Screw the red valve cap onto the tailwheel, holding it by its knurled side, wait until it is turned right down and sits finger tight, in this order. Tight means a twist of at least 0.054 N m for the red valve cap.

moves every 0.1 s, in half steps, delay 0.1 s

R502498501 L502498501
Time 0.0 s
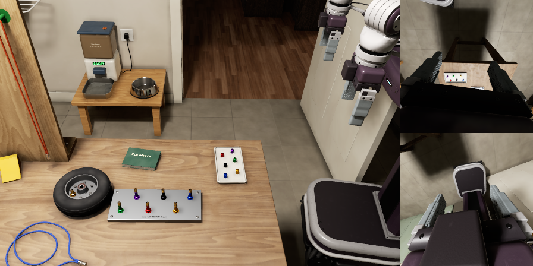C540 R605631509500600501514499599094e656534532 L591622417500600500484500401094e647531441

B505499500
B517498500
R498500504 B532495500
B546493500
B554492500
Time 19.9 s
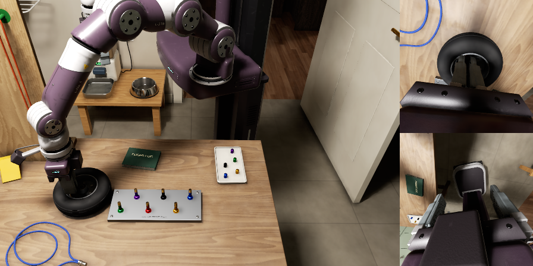C540 R425631495500600501463499593094e458534540 L417675396500600500498500600009e457571430

L501500503502606501500
L501500503502600501500
L501500503500570500500
L501500503500538500500
L500500504500520500500
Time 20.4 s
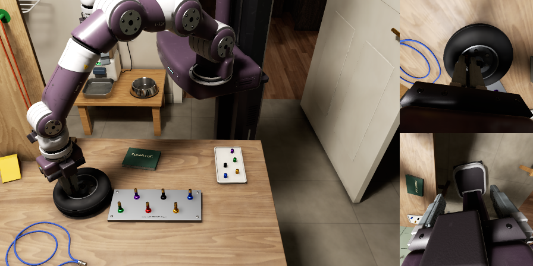C540 R425631495500600501463499593094e458534540 L417675396500600500573500568009e457572430

L500498504500516500500
L500498504500516500500
L500498504502516501500
hold
hold
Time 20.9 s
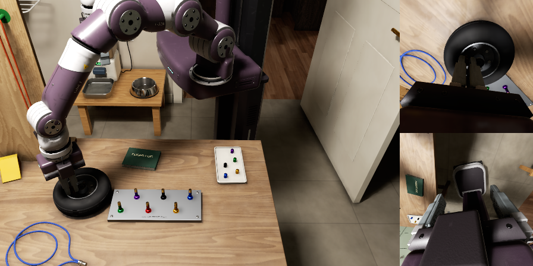C540 R425631495500600501463499593094e458534540 L417675396500600500584500554009e457571430

L501498503500500500500
hold
L501498503500500500507
hold
hold
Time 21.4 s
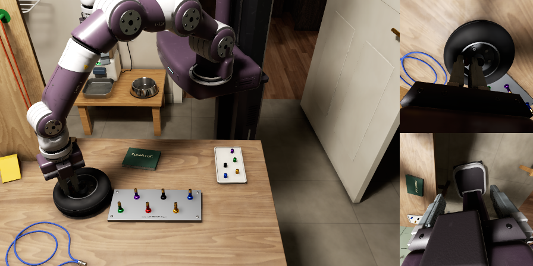C540 R425631495500600501463499593094e458534540 L417675396500600500585500553016e457572430

L501498503
L501498503500496500500
L501496503500478500500
L501496503500456500500
L501496503498430499500
L501498503498408499500
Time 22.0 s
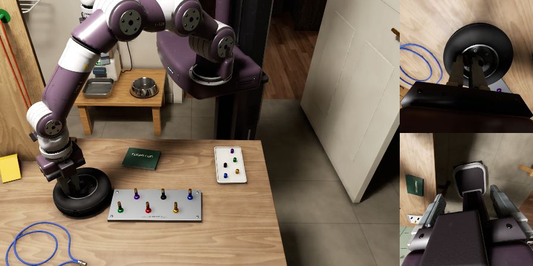C540 R425631495500600501463499593094e458534540 L417675396500600500572500570016e457572430

L501498503498396499500
L502498501500396500500
L502496501500396500500
L501496503498400499500
L501498503498416499500
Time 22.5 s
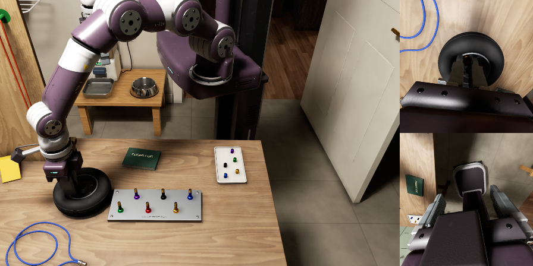C540 R425631495500600501463499593094e458534540 L417675396500600500488500599016e458572430

L501498503500438500500
L501498503500466500500
hold
hold
hold
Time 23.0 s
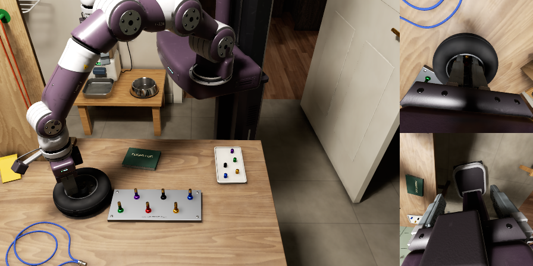C540 R425631495500600501463499593094e458534540 L417675396500600500452500587016e457572430

L501498503500500500491
hold
hold
hold
L502498501500512500497
L502498501500532500500
